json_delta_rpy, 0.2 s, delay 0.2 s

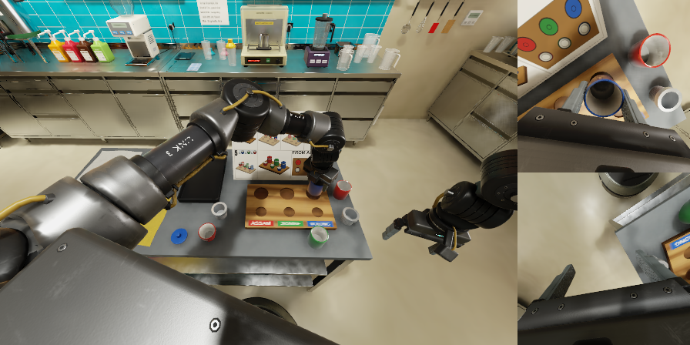R 451 -315 131, 0 0 -100, 0 100 0, 110. L 613 -41 91, 21 -11 -97, -45 -89 1, 58. Base. Head 20 49. Camera 124 25 653, 62 23 -75, 34 -94 0

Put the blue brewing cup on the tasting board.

{"left": {"position": {"x": 0.3, "y": 0.1, "z": -4.6}, "grip": 0.49}}
